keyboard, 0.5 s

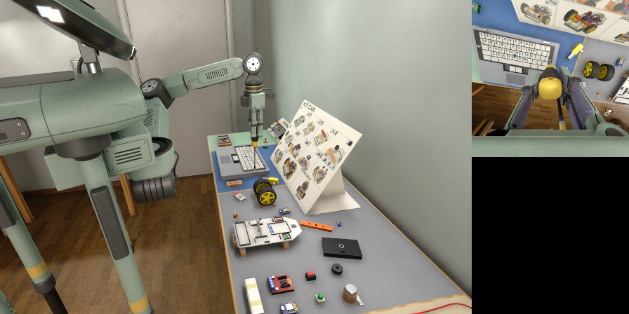R 53 358 957, 0 100 0, 34 0 -94, 31. Base. Camera 555, -2 44 90, 100 5 0

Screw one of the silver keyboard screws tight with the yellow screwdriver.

> a1 f9 s1 e4 x10
